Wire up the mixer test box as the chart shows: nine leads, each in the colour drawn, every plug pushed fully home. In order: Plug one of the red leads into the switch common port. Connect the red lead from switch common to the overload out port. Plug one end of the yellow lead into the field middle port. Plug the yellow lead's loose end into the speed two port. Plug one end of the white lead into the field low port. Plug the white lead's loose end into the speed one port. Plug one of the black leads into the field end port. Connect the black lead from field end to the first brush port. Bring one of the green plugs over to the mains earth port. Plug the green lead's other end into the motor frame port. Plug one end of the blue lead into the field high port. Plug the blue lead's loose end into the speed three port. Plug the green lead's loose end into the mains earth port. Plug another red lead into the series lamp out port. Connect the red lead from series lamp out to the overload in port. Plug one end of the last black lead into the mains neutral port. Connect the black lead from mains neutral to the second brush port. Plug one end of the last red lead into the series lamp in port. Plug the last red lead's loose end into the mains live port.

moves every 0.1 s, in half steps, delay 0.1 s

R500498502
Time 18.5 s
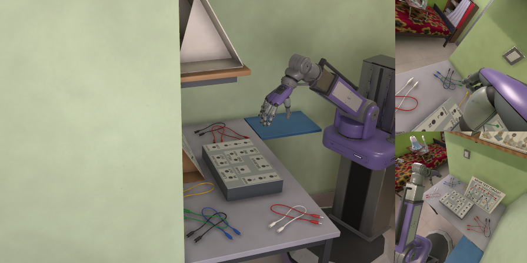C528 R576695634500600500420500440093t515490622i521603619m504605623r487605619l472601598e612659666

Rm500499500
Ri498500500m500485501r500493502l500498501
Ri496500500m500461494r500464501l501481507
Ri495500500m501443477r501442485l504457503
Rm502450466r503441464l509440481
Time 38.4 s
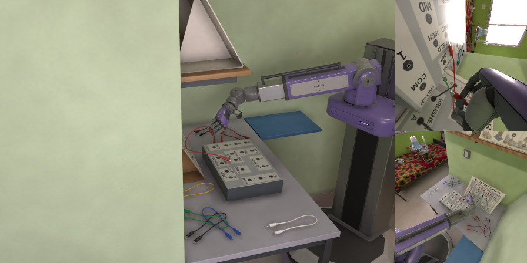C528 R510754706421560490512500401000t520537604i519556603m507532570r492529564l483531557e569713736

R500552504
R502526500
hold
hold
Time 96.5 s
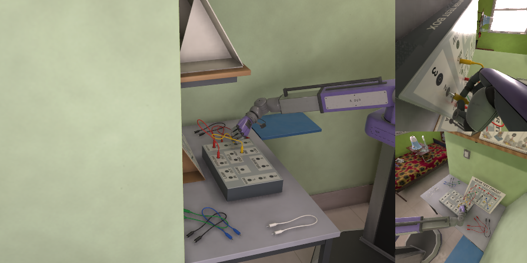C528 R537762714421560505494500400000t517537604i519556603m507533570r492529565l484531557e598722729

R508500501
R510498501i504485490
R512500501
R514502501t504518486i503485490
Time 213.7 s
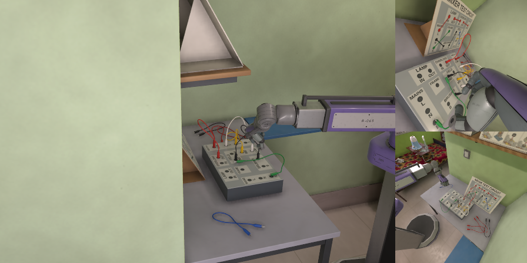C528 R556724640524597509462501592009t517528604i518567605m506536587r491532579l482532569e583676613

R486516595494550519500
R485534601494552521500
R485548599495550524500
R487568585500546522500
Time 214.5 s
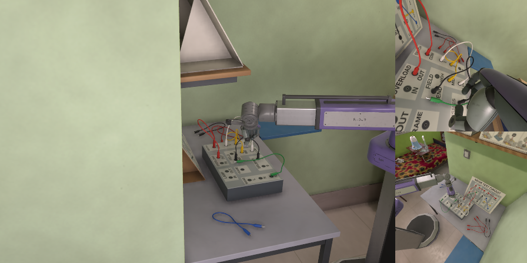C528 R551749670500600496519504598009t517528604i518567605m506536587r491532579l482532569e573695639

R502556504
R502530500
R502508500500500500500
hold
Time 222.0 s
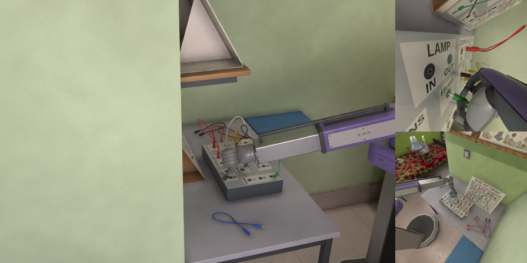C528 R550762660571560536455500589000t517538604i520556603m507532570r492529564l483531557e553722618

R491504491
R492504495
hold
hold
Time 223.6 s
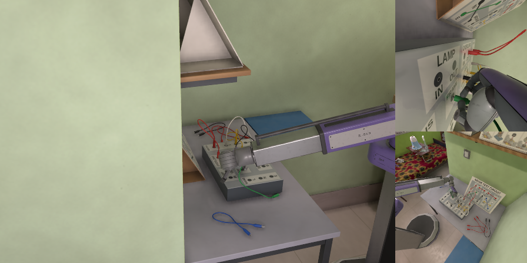C528 R548764659571560536455500589000t515538604i519557603m507532570r492529564l483531557e551724617

hold
hold
hold
R502506502
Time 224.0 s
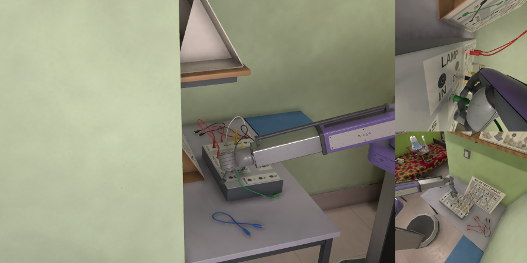C528 R548765659571560536455500589000t516538604i519557604m507532570r492529564l483531557e551725617

R504508500
hold
hold
R502504502t505515490i502489493r500500499
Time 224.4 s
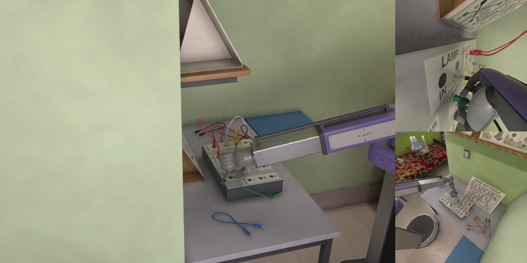C528 R548765659571560536455500589000t516538604i519557604m507532570r492529564l483531557e551725617

R502502502t502505497i501496498
Rt499500500i499500500r499500500l500500499
R500500500t499499500i499501500r499500500l500500499
R489488495t500499500r501500500l500500501
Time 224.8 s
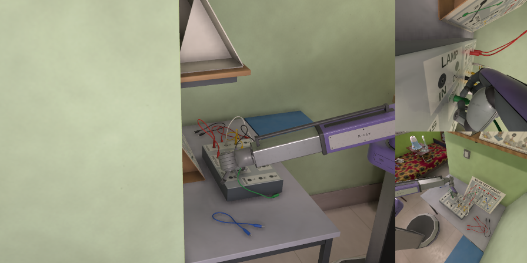C528 R548764658571560536455500589000t515537605i519558604m507532570r492528564l482531556e551724617

R475472487t501498500i500501500r501500500l500500501
R460456480t500497500i499503501
R452448475t501494501i499507501m500501506r499500503l500499504
R462448478500496500500t501492501i499508501m500501507r499501506l500500508
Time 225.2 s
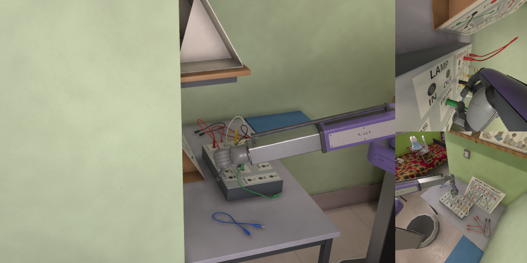C528 R539756654571560536455500589001t516532605i518563605m507533574r492528566l482530559e544718614

R474452479498490504500t501495501m500500509l500500505
R483452470495478508500t501498499m500502509r499502508l500501508
R484452458491466513500m499503508r499502507l500501505
R490458445488456515500m499503506l500502504
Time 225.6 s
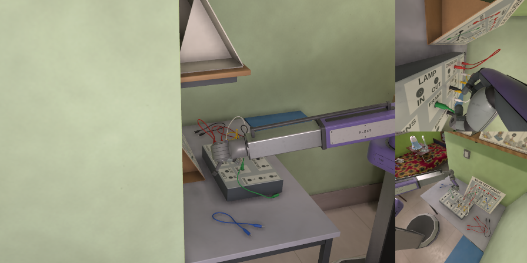C528 R535748649562565543442501582008t517528605i518567605m507535583r491530575l482531566e547708607

R493462435486450517500r500501503l500501502
R496472425482446516500l500501503
R500476422480446514500l500500503
R503482418479446512500
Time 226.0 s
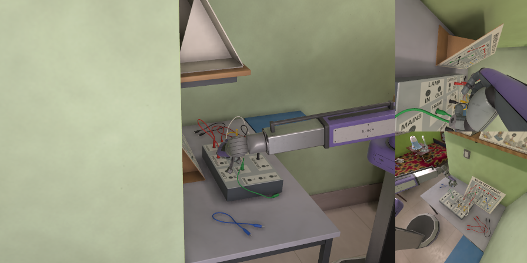C528 R533741632534577554414501552009t517528604i518567605m506536586r491532578l482532570e564698598

R503486418479446512500
R503488416477446510500
R503490414475446507500
R504494412475448505500
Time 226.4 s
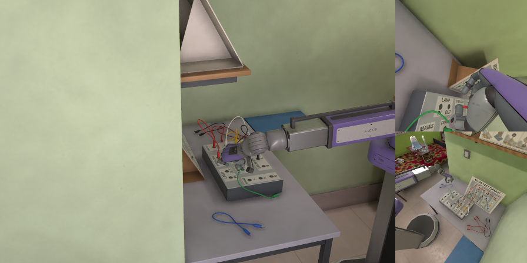C528 R532739615509586550401502516009t517528604i518567605m506536586r491532578l482532570e579692594

R505496414476448501500
R505496416474446499500
R503496418474446497500
R503498420474446495500
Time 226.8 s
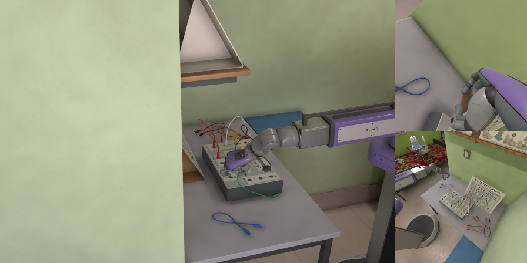C528 R532739597494593536403503478009t517528604i518567605m506536586r491532578l482532570e586689593

R502498424475448493500
R502500428475448491500
R501500434477446489500
R500500444479450488500
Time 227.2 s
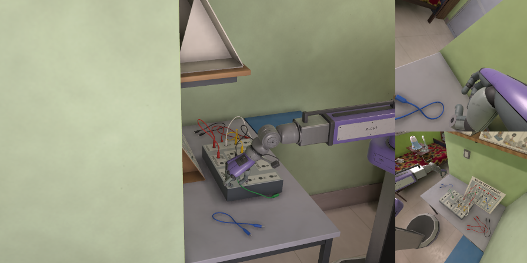C528 R533739583490597521415503447009t517528604i518567605m506536586r491532578l482532570e584688595

R499500456481456488500
R500504466485466488500
R501506476491474491500
R501504488494486495500
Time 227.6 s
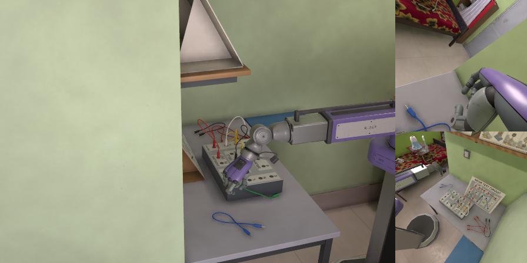C528 R533740575494599510431503428009t517528604i518567605m506536586r491532578l482532570e577688597

R500500496
hold
hold
hold
B493496500
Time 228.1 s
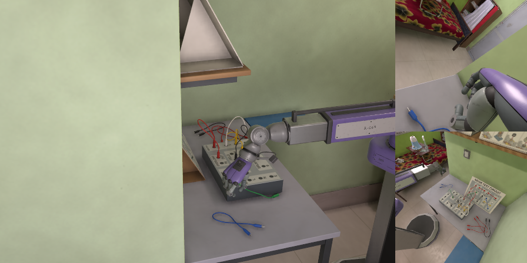C528 R533740574494599509433503426009t517528604i518567605m506536586r491532578l482532570e576688597

B482490500
B469483500
B459477499
B452473499
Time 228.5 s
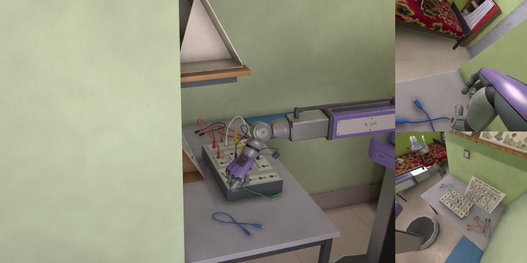C528 R539740590494599509432503426009t517528604i518567605m506536586r491532578l482532570e582688610

R500500504 B449472499
B448471499
B452473499
B459478500
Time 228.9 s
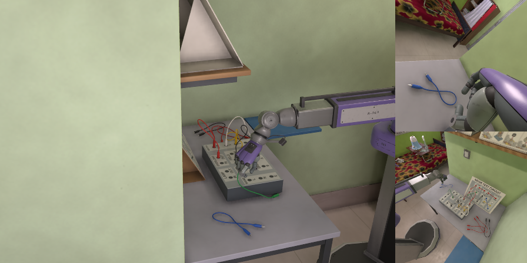C528 R549740613494599509432502426009t517528604i518567605m506536586r491532578l482532570e591688633

B469483500
B482490500
hold
hold
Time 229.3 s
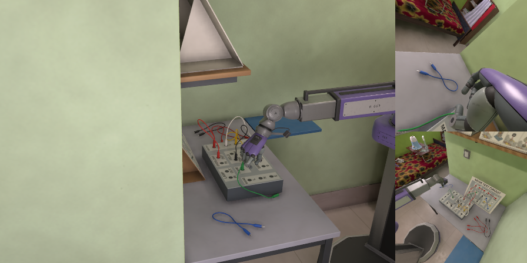C528 R552740620494599508432502426009t517528604i518567605m506536586r491532578l482532570e596688642

hold
hold
hold
R501486492498494498500
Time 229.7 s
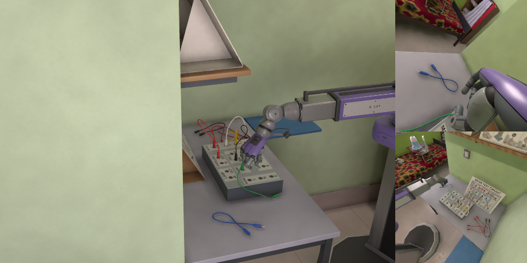C528 R552740619494599509433503426009t517528604i518567605m506536586r491532578l482532570e596688642

R498478478496486496500
R495488453495478493500
R493508433493472489500
R492528419493468487500
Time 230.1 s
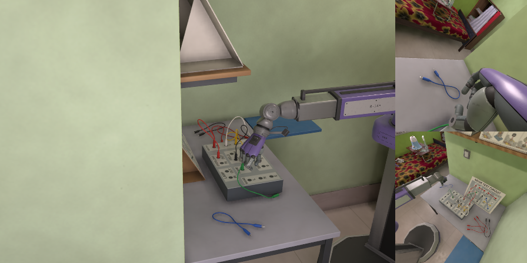C528 R551739610498600505443503418009t517528604i518567605m506536586r491532578l482532570e590687637

R491540413491468487500
R491554415493470489500
R492564423493472489500
R493576433495476489500
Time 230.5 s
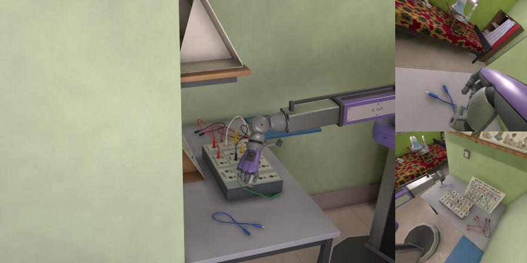C528 R550749593506600502463504407009t517528604i518567605m506536586r491532578l482532570e578696626

R495586449497480492500
R497588468497484494500
R500582482496490496500
R501566494
